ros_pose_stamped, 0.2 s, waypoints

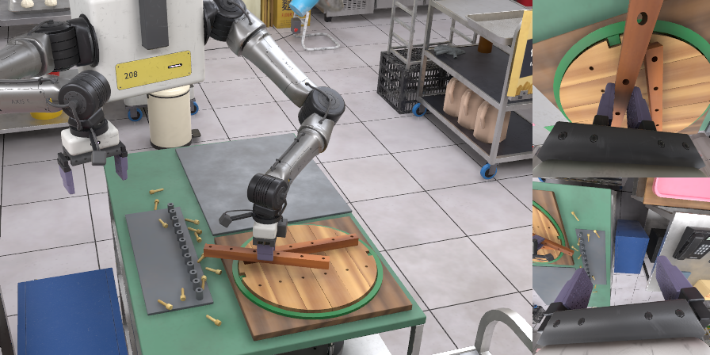R 532 -320 1281, 0 0 -100, 0 -100 0, 94. L 513 84 941, 0 0 -100, -76 65 0, 21. Base. Camera 1705 -666 1982, -73 46 -51, 52 85 1
right_pose: {position: {x: 0.5325, y: -0.3203, z: 1.2812}, orientation: {x: 1.000, y: 0.000, z: 0.000, w: 0.000}}
right_gripper: {position: 0.0940}
left_pose: {position: {x: 0.5135, y: 0.0837, z: 0.9405}, orientation: {x: 0.421, y: -0.907, z: 0.000, w: 0.001}}
left_gripper: {position: 0.0211}
base: {forward: 0.0000, left: 0.0000, turn_left: 0.000}

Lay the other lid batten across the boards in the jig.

right_pose: {position: {x: 0.5326, y: -0.3202, z: 1.2812}, orientation: {x: 1.000, y: 0.000, z: 0.000, w: 0.000}}
left_pose: {position: {x: 0.5613, y: 0.1268, z: 0.9405}, orientation: {x: 0.513, y: -0.858, z: 0.000, w: 0.001}}
left_gripper: {position: 0.0001}
base: {forward: 0.0002, left: -0.0001, turn_left: 0.000}
